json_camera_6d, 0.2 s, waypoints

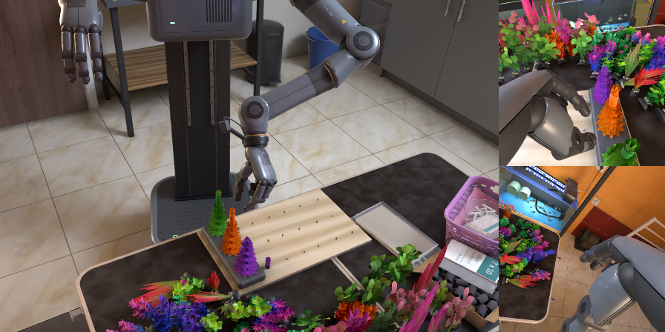R -302 -204 950, -3 80 60, 15 59 -79, 96, tips 17 -13 122, 29 106 123, 6 107 125, -18 107 121. L -13 86 1200, -43 83 35, -68 -55 49, 12, tips 17 -27 123, 25 -66 125, 6 -44 75, -13 -41 67. Camera 929, 3 -80 -60
{"right": {"position": [-0.302, -0.204, 0.950], "rotation": [0.988, -0.070, 0.139, 0.153, 0.595, -0.789], "gripper": 0.096, "thumb": [0.017, -0.013, 0.122], "index": [0.029, 0.106, 0.123], "middle": [0.006, 0.107, 0.125], "ring": [-0.018, 0.107, 0.121]}, "left": {"position": [-0.013, 0.086, 1.200], "rotation": [-0.597, 0.024, -0.802, -0.677, -0.553, 0.486], "gripper": 0.012, "thumb": [0.017, -0.027, 0.123], "index": [0.025, -0.066, 0.125], "middle": [0.006, -0.044, 0.075], "ring": [-0.013, -0.041, 0.067]}}

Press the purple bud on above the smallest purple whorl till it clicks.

{"right": {"position": [-0.303, -0.203, 0.950], "rotation": [0.988, -0.070, 0.140, 0.153, 0.595, -0.789], "gripper": 0.096, "thumb": [0.017, -0.013, 0.122], "index": [0.029, 0.106, 0.124], "middle": [0.006, 0.107, 0.125], "ring": [-0.018, 0.107, 0.121]}, "left": {"position": [0.016, 0.125, 1.190], "rotation": [-0.596, 0.024, -0.802, -0.676, -0.554, 0.486], "gripper": 0.012, "thumb": [0.017, -0.026, 0.123], "index": [0.025, -0.067, 0.125], "middle": [0.006, -0.044, 0.074], "ring": [-0.013, -0.041, 0.067]}}
